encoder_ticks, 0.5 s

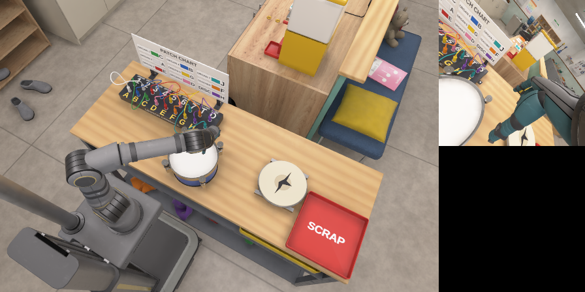R joints 94 -7 52 106 35 52 -51, 423 -195 288, 0 1 -100, 100 -8 0, 61, tips 13 -10 103, 13 89 104, 6 37 62. Torso joints 579. Base. Camera -6 -469 1259, 39 22 -89, 48 -87 0
3119,1966,2641,3249,2442,2644,1465,61,13,-10,103,13,89,104,6,37,62,579,0,0,2048

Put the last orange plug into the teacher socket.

3121,1965,2634,3249,2439,2647,1464,61,13,-10,103,13,89,104,6,37,62,579,0,0,2048
